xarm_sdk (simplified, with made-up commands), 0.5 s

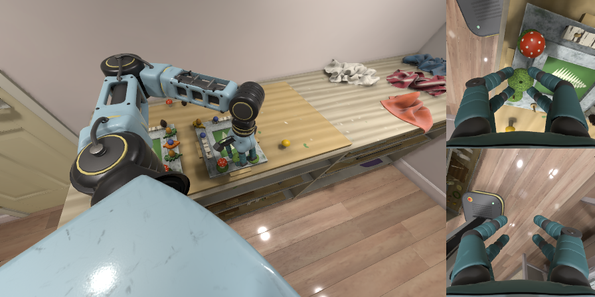R 308 -398 970, 0 0 -100, 19 -98 0, 40, tips 18 -28 131, 19 28 131, -19 28 131, -19 -28 131. L 336 219 922, 0 0 -100, 18 98 0, 20, tips 19 18 130, 19 -18 130, -19 -17 130, -19 18 130. Base. Head 46 53. Camera 103 53 1345, 41 43 -80, 72 -69 0
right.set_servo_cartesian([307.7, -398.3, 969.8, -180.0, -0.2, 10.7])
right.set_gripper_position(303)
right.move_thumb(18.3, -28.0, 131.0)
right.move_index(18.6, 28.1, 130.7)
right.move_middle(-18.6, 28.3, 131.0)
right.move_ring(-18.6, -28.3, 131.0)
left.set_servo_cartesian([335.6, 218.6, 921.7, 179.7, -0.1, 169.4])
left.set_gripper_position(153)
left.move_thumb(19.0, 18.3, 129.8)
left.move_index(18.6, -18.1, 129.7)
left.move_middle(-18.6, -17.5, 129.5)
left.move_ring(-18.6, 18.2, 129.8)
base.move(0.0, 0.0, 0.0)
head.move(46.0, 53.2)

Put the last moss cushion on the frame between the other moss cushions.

right.set_servo_cartesian([307.9, -398.4, 969.7, -180.0, -0.2, 10.7])
right.set_gripper_position(304)
right.move_thumb(18.3, -27.8, 131.1)
right.move_index(18.6, 28.2, 130.6)
right.move_middle(-18.6, 28.4, 130.9)
right.move_ring(-18.6, -28.4, 130.9)
left.set_servo_cartesian([336.5, 217.3, 911.1, 179.7, -0.1, 169.4])
left.set_gripper_position(38)
left.move_thumb(18.3, 12.9, 128.3)
left.move_index(19.6, -9.1, 126.7)
left.move_middle(-17.6, -8.5, 126.0)
left.move_ring(-17.6, 7.9, 126.5)
base.move(0.0, 0.1, 0.0)
